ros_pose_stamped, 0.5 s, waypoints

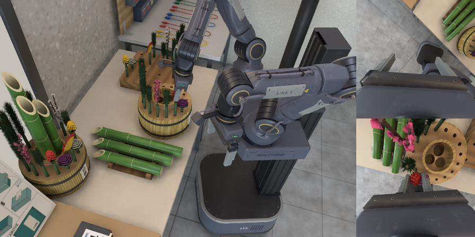R 396 7 253, 17 0 -99, 0 -100 0, 30. L 296 404 432, 3 1 -100, 26 -97 0, 110. Base. Camera 465 936 1142, -6 -67 -74, -100 5 3
right_pose: {position: {x: 0.3960, y: 0.0072, z: 0.2531}, orientation: {x: -0.996, y: 0.001, z: -0.086, w: 0.001}}
right_gripper: {position: 0.0301}
left_pose: {position: {x: 0.2959, y: 0.4040, z: 0.4325}, orientation: {x: -0.991, y: -0.130, z: -0.016, w: 0.002}}
left_gripper: {position: 0.1100}
base: {forward: 0.0000, left: 0.0000, turn_left: 0.000}

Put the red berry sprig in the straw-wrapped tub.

right_pose: {position: {x: 0.3969, y: 0.0065, z: 0.2445}, orientation: {x: -0.996, y: 0.001, z: -0.087, w: 0.001}}
right_gripper: {position: 0.0281}
left_pose: {position: {x: 0.2958, y: 0.4036, z: 0.4325}, orientation: {x: -0.991, y: -0.130, z: -0.016, w: 0.002}}
base: {forward: 0.0001, left: 0.0000, turn_left: 0.000}
